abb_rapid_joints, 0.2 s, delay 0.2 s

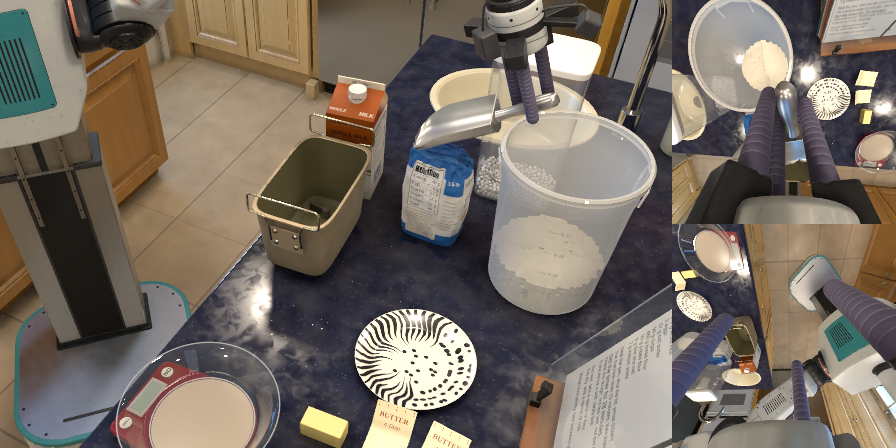R joints 142 11 90 74 83 143 -164, 432 58 579, 0 0 -100, 0 -100 0, 116. L joints 143 27 -32 44 19 -86 -137, 626 758 424, 17 30 -94, 85 -53 -1, 31. Torso joints 832. Camera 1307 256 963, -69 22 -69, 30 95 0
T_ROB_R: MoveAbsJ [142.0,10.9,89.5,74.3,82.6,142.8,-163.6], vmax, fine, tool0;
T_ROB_R: g_MoveTo 116.0;
T_ROB_L: MoveAbsJ [143.0,27.3,-32.1,43.8,18.7,-85.7,-137.1], vmax, fine, tool0;
T_ROB_L: g_MoveTo 31.3;
Set_torso [831.5];

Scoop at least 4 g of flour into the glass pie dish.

T_ROB_R: MoveAbsJ [142.0,11.0,89.5,74.3,82.6,142.9,-163.7], vmax, fine, tool0;
T_ROB_L: MoveAbsJ [141.0,32.5,-35.4,35.4,13.0,-73.7,-141.1], vmax, fine, tool0;
T_ROB_L: g_MoveTo 0.9;
